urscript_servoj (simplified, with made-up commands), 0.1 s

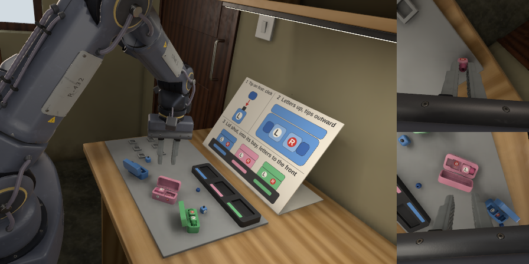R joints -22 35 3 101 -25 56 -29, 437 -61 115, 0 0 -100, -94 35 0, 25. L joints 8 56 9 62 -31 65 -31, 619 248 40, 0 0 -100, 67 74 1, 11. Torso joints 439. Base. Camera 131 -673 531, 49 76 -43, 87 -48 13
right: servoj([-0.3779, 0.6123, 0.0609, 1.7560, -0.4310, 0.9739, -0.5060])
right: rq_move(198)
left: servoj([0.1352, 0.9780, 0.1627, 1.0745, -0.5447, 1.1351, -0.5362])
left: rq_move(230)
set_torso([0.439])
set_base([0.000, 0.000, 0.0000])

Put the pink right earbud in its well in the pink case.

right: servoj([-0.3787, 0.6130, 0.0613, 1.7538, -0.4304, 0.9759, -0.5057])
left: servoj([0.1397, 0.9886, 0.1595, 1.0800, -0.5470, 1.1193, -0.5348])
left: rq_move(243)
set_base([0.000, 0.000, -0.0003])
